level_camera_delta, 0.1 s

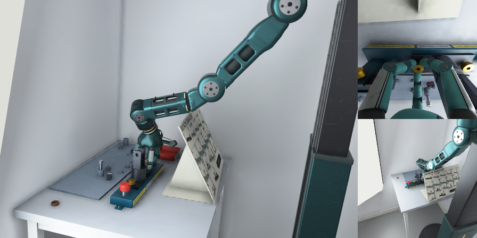R -87 506 1169, -8 100 -1, -70 -6 -71, 19, tips 0 -12 151, 13 8 152, -22 13 152. Base. Camera 563, 2 25 97, 100 -8 0

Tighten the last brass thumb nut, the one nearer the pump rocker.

R498499501501479501487t499500500i497501499m506497498
